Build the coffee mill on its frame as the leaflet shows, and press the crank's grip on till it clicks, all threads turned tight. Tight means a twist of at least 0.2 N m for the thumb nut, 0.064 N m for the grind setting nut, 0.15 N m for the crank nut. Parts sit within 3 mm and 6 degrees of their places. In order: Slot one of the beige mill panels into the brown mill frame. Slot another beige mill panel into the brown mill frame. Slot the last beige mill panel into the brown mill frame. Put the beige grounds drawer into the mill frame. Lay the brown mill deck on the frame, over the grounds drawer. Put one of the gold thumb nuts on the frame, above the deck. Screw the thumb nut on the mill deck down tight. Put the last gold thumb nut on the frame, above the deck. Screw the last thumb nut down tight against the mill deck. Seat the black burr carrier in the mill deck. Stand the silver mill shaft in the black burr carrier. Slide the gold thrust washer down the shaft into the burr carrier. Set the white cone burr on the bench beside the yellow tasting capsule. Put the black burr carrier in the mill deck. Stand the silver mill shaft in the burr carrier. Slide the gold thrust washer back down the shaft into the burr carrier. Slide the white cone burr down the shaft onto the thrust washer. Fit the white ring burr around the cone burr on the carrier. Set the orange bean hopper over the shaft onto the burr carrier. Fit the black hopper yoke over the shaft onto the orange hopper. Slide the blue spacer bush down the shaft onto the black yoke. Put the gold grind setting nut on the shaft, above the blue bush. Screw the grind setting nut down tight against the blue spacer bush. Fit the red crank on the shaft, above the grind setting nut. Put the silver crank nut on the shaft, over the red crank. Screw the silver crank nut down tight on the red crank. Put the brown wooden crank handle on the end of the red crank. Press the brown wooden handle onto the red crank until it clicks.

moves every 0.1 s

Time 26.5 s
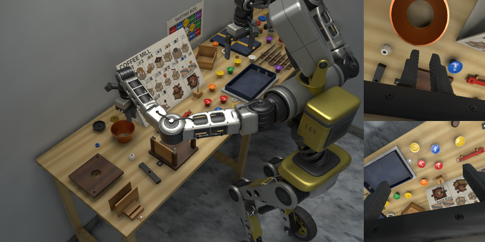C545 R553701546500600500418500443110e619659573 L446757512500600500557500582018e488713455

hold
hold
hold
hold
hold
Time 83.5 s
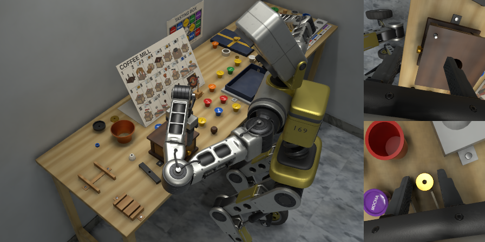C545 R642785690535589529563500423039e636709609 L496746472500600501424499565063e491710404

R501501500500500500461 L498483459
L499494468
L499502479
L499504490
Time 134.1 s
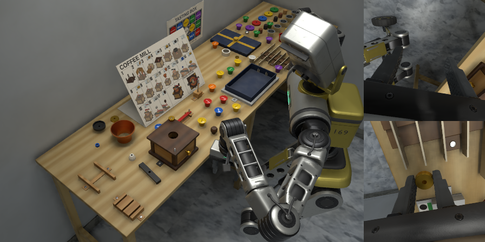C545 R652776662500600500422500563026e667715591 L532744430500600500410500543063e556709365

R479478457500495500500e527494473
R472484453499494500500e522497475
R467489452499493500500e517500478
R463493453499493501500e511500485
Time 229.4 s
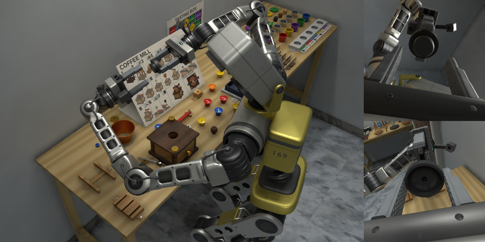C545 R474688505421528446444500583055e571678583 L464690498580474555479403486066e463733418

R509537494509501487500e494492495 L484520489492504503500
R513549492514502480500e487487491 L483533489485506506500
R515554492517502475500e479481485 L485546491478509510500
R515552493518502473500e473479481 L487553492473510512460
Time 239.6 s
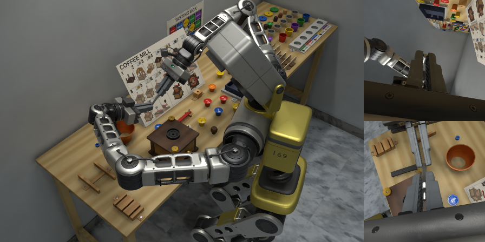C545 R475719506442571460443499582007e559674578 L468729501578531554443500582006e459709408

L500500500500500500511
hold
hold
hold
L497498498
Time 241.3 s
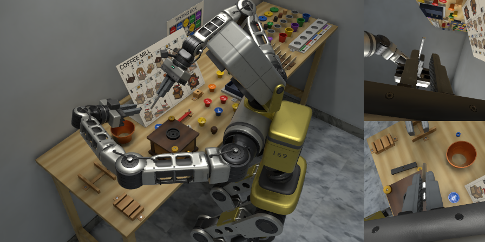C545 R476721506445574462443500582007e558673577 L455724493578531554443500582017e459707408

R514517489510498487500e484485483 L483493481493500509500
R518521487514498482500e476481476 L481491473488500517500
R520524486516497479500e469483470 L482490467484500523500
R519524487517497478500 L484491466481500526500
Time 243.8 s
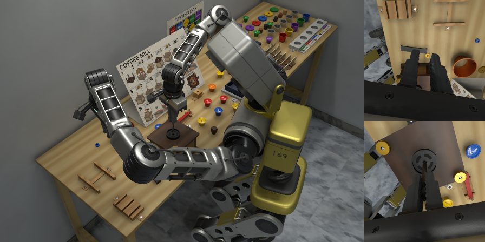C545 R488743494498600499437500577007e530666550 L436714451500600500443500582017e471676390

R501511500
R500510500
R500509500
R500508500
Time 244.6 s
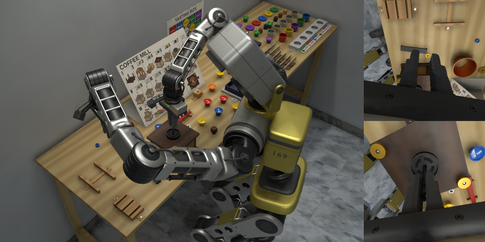C545 R488748494498600499437500577007e528669550 L436714451500600500443500582017e471676390

R500501500500500500515
hold
hold
hold
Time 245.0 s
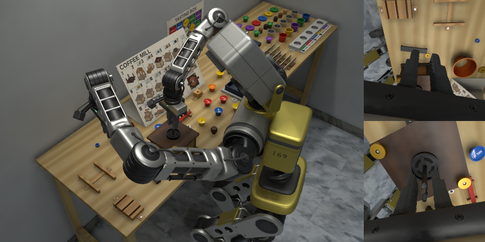C545 R488749494499600499437500577022e528669550 L436714451500600500443500582017e471676390

hold
hold
hold
hold
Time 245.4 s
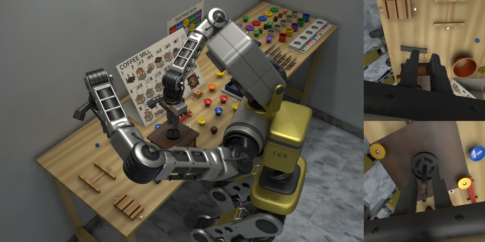C545 R488749494498600499437500577022e528669550 L436714451500600500443500582017e471676390

hold
hold
hold
R500489500e504493499 L503509503499506501517
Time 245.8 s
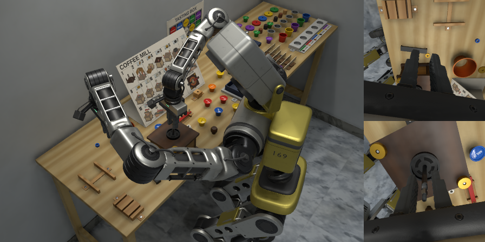C545 R488749494498600499437500577022e528669550 L436714451500600500443500582017e471676390

R500478500e508489500 L506519506498513503500
R500470500e510489501 L509527509498522504500
R500466501e511489502 L510532512498530505500
R498466504499499501500e513490505 L509533513499534507500
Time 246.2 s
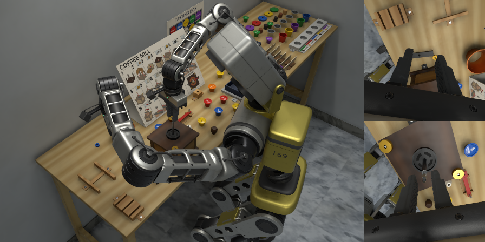C545 R488736494498600499437500577022e532664550 L440725455494600498471500596034e470679389

R498472509498498502500 L509531513499535507500
R497485516497498503500 L509529513500536507500
R495500524496498504500 L508528513501536507500e498511494
R493516533495497506500 L508527512502535507500e499511492
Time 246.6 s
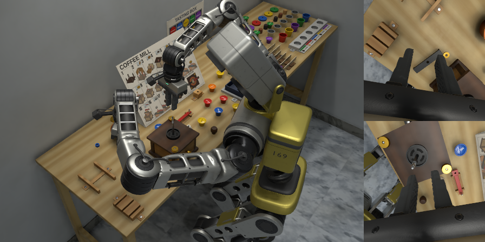C545 R486729501494600494434500576022e538664557 L444738460483598504525500597034e468684387

R491527540494496507500 L508526512503535506500e499513492
R490534543492496508500 L509526513504535506500
R490538542490495509500 L509526513504536506500
R490541541490495510500 L510526513505536505500
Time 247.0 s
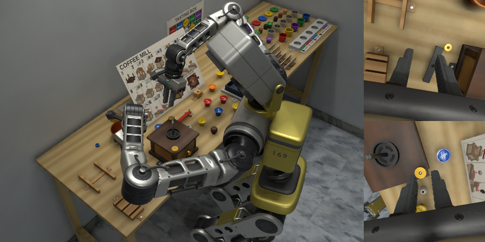C545 R483743519482597481430501571022e547676574 L448750466480596520572500570034e468691383

R490542539491495509500 L510526514506536504500
R490542537492496508500 L511528514506536503500
R491541533493497507500 L512530514507535502500e499516497
R493534523495497505500e508522508 L513532515507534502500
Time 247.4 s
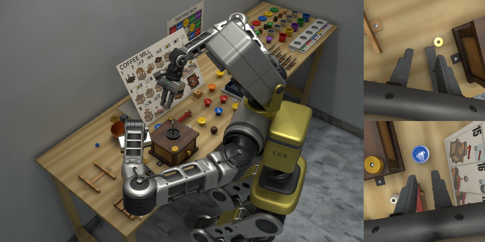C545 R479762535472591468425500566022e556694584 L453762472492593537597499523034e467699381

R494524512e499513502 L513532515507533501500
R496512504e497506500 L512529513505526500500
R499504501500500500500 L508522510503517500500
L504511505502509500500
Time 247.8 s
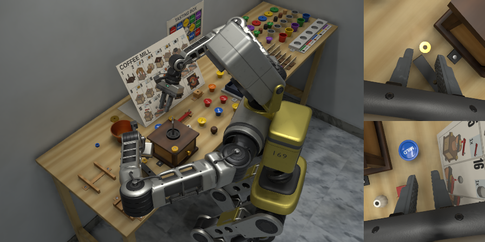C545 R477769538471589466424500565022e556697585 L458775477507589544599500484034e465706385

R500499500 L501503501
L500500500
hold
L500501501
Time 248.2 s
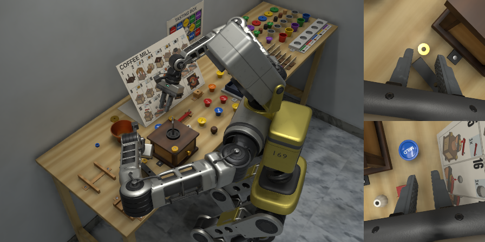C545 R477768538471589466424500565022e556697585 L458775478508589545598500482034e465706385

L501507503
L501513507
L502518509
L501519510
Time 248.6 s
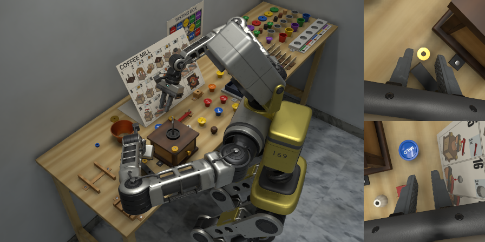C545 R477768538471589466424500565022e556697585 L458780480508589545598500482034e463709388

L501515508500500501500
L501510505
L501505503500500500500
L500502501
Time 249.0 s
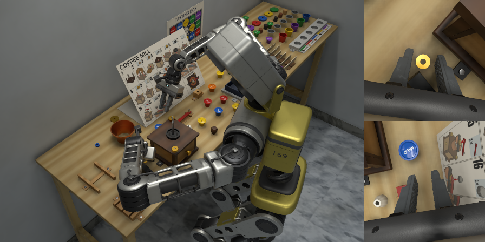C545 R477768538471589466424500565022e556697585 L459785483508589545598500482034e462711391

hold
L500500500500500500483
hold
hold
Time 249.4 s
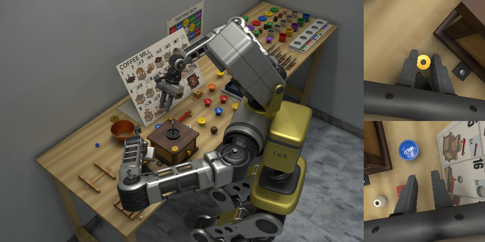C545 R477768538471589466424500565022e556697585 L459786483508589545598500482021e462711392

hold
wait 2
L500492498
L500483495
L499473487
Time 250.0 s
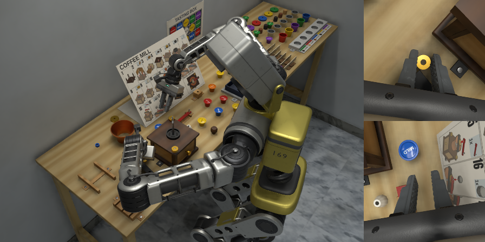C545 R477768538471589466424500565022e556697585 L459782482508589545598500482021e463709390

L500465479
L504459475
L508455476e516483473
L514453483e514482480
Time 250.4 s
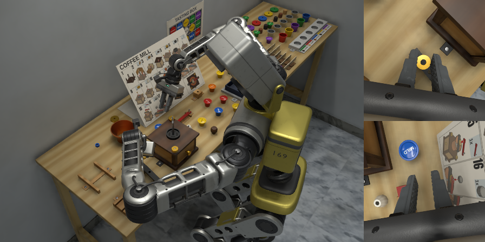C545 R477768538471589466424500565022e556697585 L460765472508589545598501482021e469703378

L519452493e510483487
L525455504e504482498
L528458514
R500500500 L530463523
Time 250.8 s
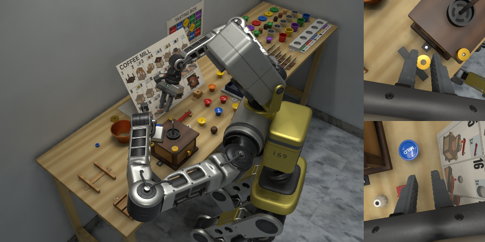C545 R477768538471589466424500565022e556697585 L470745473508589545598501482021e471695376

L531467528
L530474531
L527481531
L520490526
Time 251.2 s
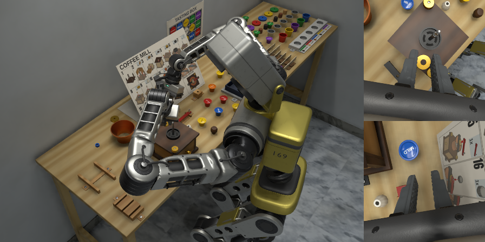C545 R477768538471589466424500565022e556697585 L483733485508589544598500482021e467685390

L514498518e496490519
L507501509e499493510
hold
hold
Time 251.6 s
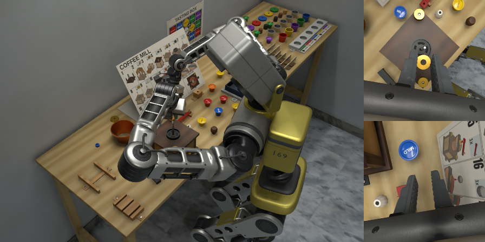C545 R477768538471589466424500565022e556697585 L487732490508589544598500482021e466682396

hold
hold
L500500506
L501501511
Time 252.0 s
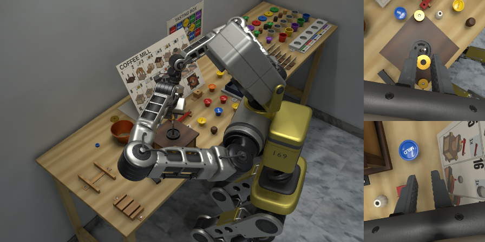C545 R477768538471589466424500565022e556697585 L487732492508589544598500482021e466682397

L502502513
L502503511
L501503507
L500503503
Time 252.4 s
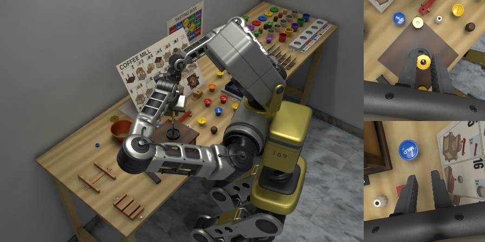C545 R477768538471589466424500565022e556697585 L488734496508589544598500482021e465682402

L500505501
L501508500
L501510500
L500512500
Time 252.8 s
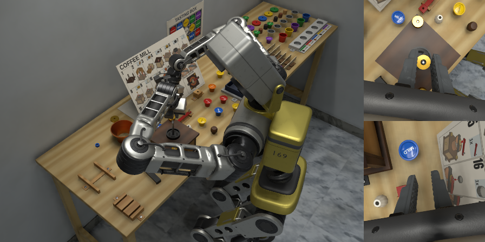C545 R477768538471589466424500565022e556697585 L488737496508589544598500482021e464683402

L500519500
L500527499
L500531499
L500532500e496511505
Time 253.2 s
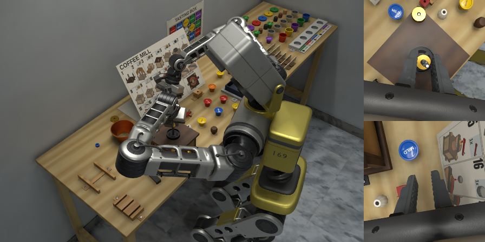C545 R477768538471589466424500565022e556697585 L488749496508589545598500482021e462688403

L500530500
L500525500
L500517500
L500511500
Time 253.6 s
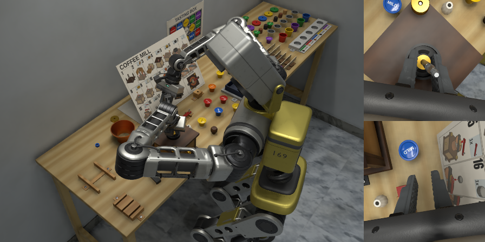C545 R477768538471589466424500565022e556697585 L488759496508589545598500482021e461692405

hold
hold
L500500500
hold
L500500500500500500505
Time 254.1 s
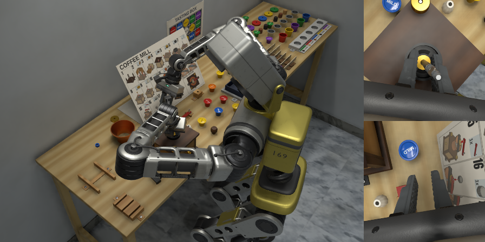C545 R477768538471589466424500565022e556697585 L488760496508589545598500482020e461693405

hold
hold
hold
R510501497500500500520
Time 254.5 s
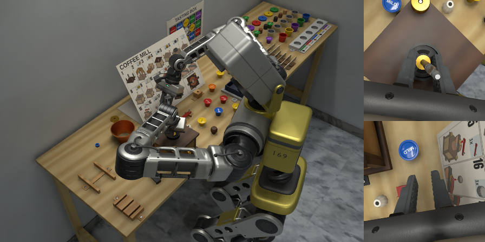C545 R477768538471589466424500565022e556697585 L488760496508589545598500482024e461693405

R522501495
R537502492
R548505489
R550507486e537502509
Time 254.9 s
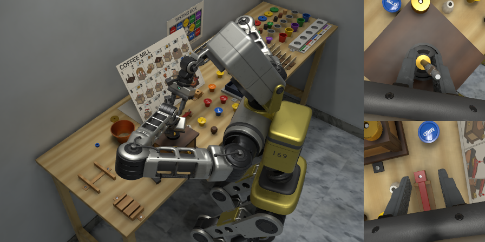C545 R492770535471589466424500565042e567697588 L488760496508589545598500482024e461693405

R545509486499500500500e532508506
R532512488e523513505
R518513491
R508508495
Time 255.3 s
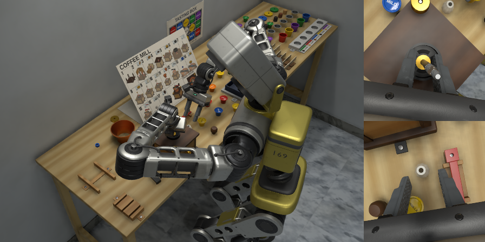C545 R506774529470589465424500565042e577702590 L488760496508589545598500482024e461693405

hold
hold
R499500500
R499501499
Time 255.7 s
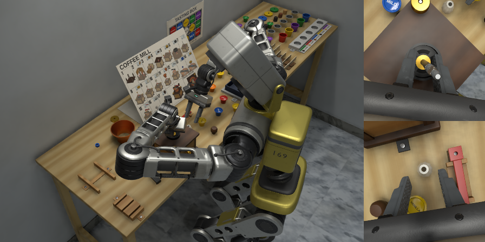C545 R507775529471589465424500565042e577702590 L488760496508589545598500482024e461693405

R497507497
R496514495
R495519493
R494519492
